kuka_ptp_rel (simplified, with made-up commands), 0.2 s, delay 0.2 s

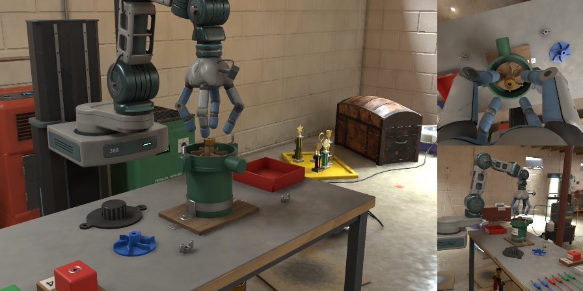R joints -10 9 4 107 0 70 142, 558 32 222, 0 0 -100, -78 -63 0, 65, tips 0 -42 157, 42 0 158, 0 42 157, -42 0 158. Torso joints 577. Base. Camera 1438 -670 486, -74 62 -27, 64 77 0

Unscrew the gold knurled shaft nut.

PTP_REL {A1 -0.10, A2 0.15, A3 0.69, A4 1.59, A5 0.00, A6 -2.30, A7 -0.05}
GRIP(38.4)
SET_thumb({thumb_x 0.0, thumb_y 6.3, thumb_z 0.0})
SET_index({index_x -6.3, index_y 0.0, index_z 0.0})
SET_middle({middle_x 0.0, middle_y -5.8, middle_z 0.0})
SET_ring({ring_x 6.3, ring_y 0.0, ring_z 0.0})
